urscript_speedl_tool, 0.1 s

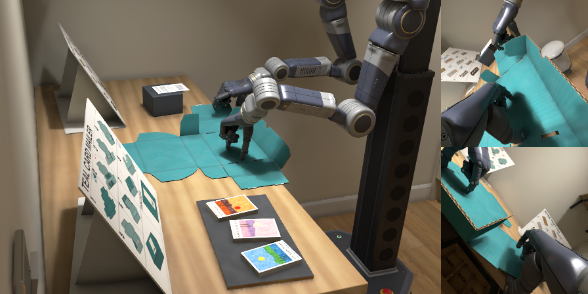R 24 674 1703, -50 86 -1, -74 -44 -51, 35, tips 15 12 111, 15 81 112, 6 43 75, -10 40 66, -21 39 59. L 64 687 1441, -14 99 -8, 47 0 -88, 45, tips 13 -6 124, 13 -90 125, 6 -43 73, -10 -41 65, -21 -40 58. Base. Camera 1544, 1 43 90, 100 -3 0

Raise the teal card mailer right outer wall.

speedl(in_tool([0.035, 0.057, -0.097, 0.03, 0.11, -0.64]), a=5) # right
rq_move(163) # right
set_thumb([0.000, 0.000, 0.000]) # right
set_index([0.000, 0.000, 0.000]) # right
set_middle([0.000, 0.000, 0.000]) # right
set_ring([0.000, 0.000, 0.000]) # right
set_little([0.000, 0.000, 0.000]) # right
speedl(in_tool([0.000, 0.000, 0.000, 0.00, 0.00, 0.00]), a=5) # left
rq_move(126) # left
set_thumb([0.000, 0.000, 0.000]) # left
set_index([0.000, 0.000, 0.000]) # left
set_middle([0.000, 0.000, 0.000]) # left
set_ring([0.000, 0.000, 0.000]) # left
set_little([0.000, 0.000, 0.000]) # left
set_base([0.000, 0.000, 0.00])
